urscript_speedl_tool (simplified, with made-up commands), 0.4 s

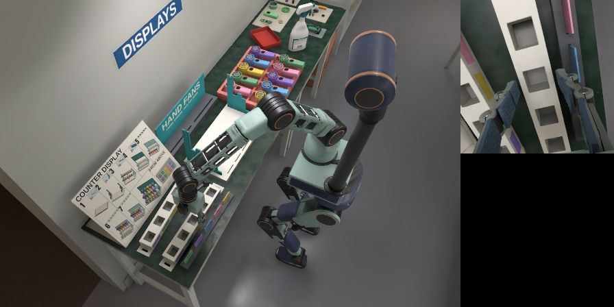R -147 1202 566, -1 100 0, 88 1 -48, 60. Base. Camera 1266, 0 81 59, 100 0 0

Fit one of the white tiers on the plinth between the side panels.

speedl(in_tool([0.004, -0.001, 0.075, 0.00, 0.00, 0.01]), a=5)
rq_move(145)
set_base([0.000, 0.000, 0.000])
